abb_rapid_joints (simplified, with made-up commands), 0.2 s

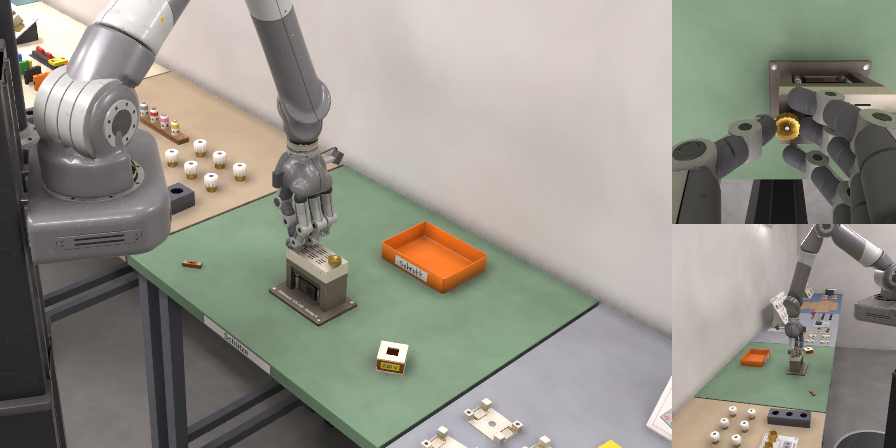R joints -46 47 -13 117 24 22 68, 440 257 129, 0 0 -100, 43 -90 0, 19, tips 0 -19 175, 30 12 175, 0 24 178, -30 10 175. Torso joints 964. Base. Camera 62 -1297 1123, 24 82 -52, 97 -25 4
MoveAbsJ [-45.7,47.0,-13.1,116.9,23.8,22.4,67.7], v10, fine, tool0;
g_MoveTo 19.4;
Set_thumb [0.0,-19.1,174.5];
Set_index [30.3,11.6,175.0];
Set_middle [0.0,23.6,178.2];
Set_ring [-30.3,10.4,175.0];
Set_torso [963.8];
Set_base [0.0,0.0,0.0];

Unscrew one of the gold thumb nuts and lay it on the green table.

MoveAbsJ [-40.5,46.3,-7.4,117.1,12.1,20.4,49.0], v150, fine, tool0;
g_MoveTo 4.5;
Set_thumb [0.0,-3.9,169.4];
Set_index [30.3,10.4,174.9];
Set_middle [0.0,8.7,174.0];
Set_ring [-30.3,9.9,175.2];
